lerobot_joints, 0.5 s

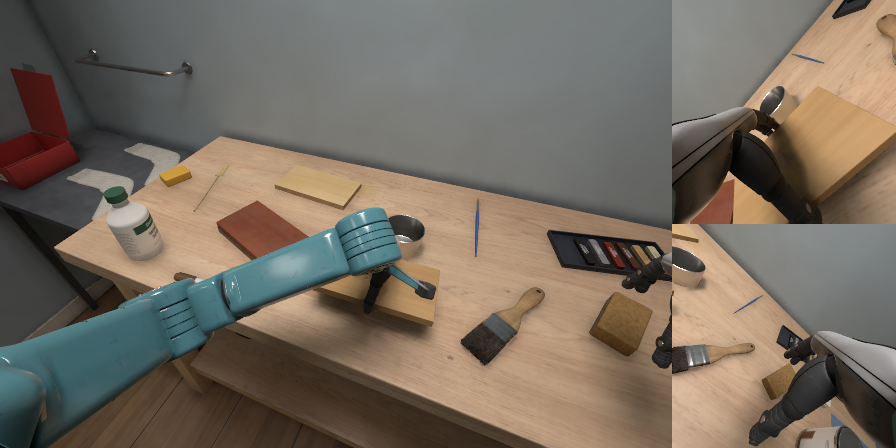R joints 51 49 -34 119 44 -93 44, 500 -262 164, 0 0 -100, 100 0 0, 96, tips 15 -12 123, 21 106 124, 4 106 125. L joints 47 19 -52 107 13 -98 52, 507 99 66, 1 8 -100, -100 -2 -1, 96, tips 17 18 120, 21 -112 119, 3 -111 124. Torso joints 348. Base. Head 22 41. Camera 133 31 531, 70 28 -66, 37 -93 0
{"right_j1.pos": 50.6, "right_j2.pos": 48.6, "right_j3.pos": -34.3, "right_j4.pos": 119.4, "right_j5.pos": 43.9, "right_j6.pos": -93.3, "right_j7.pos": 43.9, "right_grip.pos": 100, "right_thumb_x.pos": 15.0, "right_thumb_y.pos": -12.0, "right_thumb_z.pos": 123.1, "right_index_x.pos": 21.2, "right_index_y.pos": 105.6, "right_index_z.pos": 124.2, "right_middle_x.pos": 4.1, "right_middle_y.pos": 106.3, "right_middle_z.pos": 125.3, "left_j1.pos": 47.3, "left_j2.pos": 19.4, "left_j3.pos": -51.8, "left_j4.pos": 107.5, "left_j5.pos": 12.8, "left_j6.pos": -98.0, "left_j7.pos": 52.2, "left_grip.pos": 100, "left_thumb_x.pos": 16.6, "left_thumb_y.pos": 18.0, "left_thumb_z.pos": 119.5, "left_index_x.pos": 21.2, "left_index_y.pos": -112.1, "left_index_z.pos": 118.9, "left_middle_x.pos": 3.4, "left_middle_y.pos": -111.0, "left_middle_z.pos": 123.6, "t1.pos": 347.5, "forward.pos": 0.0, "left.pos": 0.0, "turn_left.pos": 0.0, "pan.pos": 21.9, "tilt.pos": 41.4}

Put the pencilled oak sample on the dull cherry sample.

{"right_j1.pos": 50.4, "right_j2.pos": 48.6, "right_j3.pos": -34.4, "right_j4.pos": 119.4, "right_j5.pos": 43.8, "right_j6.pos": -93.1, "right_j7.pos": 44.0, "right_grip.pos": 100, "right_thumb_x.pos": 15.0, "right_thumb_y.pos": -12.0, "right_thumb_z.pos": 123.1, "right_index_x.pos": 21.2, "right_index_y.pos": 105.6, "right_index_z.pos": 124.3, "right_middle_x.pos": 4.0, "right_middle_y.pos": 106.3, "right_middle_z.pos": 125.3, "left_j1.pos": 47.2, "left_j2.pos": 37.1, "left_j3.pos": -41.2, "left_j4.pos": 109.8, "left_j5.pos": 31.1, "left_j6.pos": -86.5, "left_j7.pos": 35.2, "left_grip.pos": 100, "left_thumb_x.pos": 13.6, "left_thumb_y.pos": -5.0, "left_thumb_z.pos": 124.5, "left_index_x.pos": 21.1, "left_index_y.pos": -97.5, "left_index_z.pos": 123.2, "left_middle_x.pos": 4.4, "left_middle_y.pos": -89.0, "left_middle_z.pos": 126.7, "t1.pos": 348.3, "forward.pos": 0.2, "left.pos": -0.2, "turn_left.pos": 0.0, "pan.pos": 21.8, "tilt.pos": 41.4}
